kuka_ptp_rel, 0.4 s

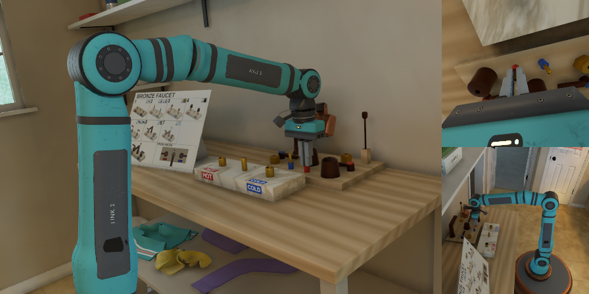R joints 1 4 103 0 74 -5, 685 -10 53, 0 0 -100, -7 100 0, 7. Base. Camera -113 -763 382, 54 81 -23, 81 -58 -11

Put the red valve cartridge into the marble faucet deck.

PTP_REL {A1 -0.17, A2 -0.80, A3 -3.32, A4 0.00, A5 4.10, A6 0.18}
GRIP(0.0)
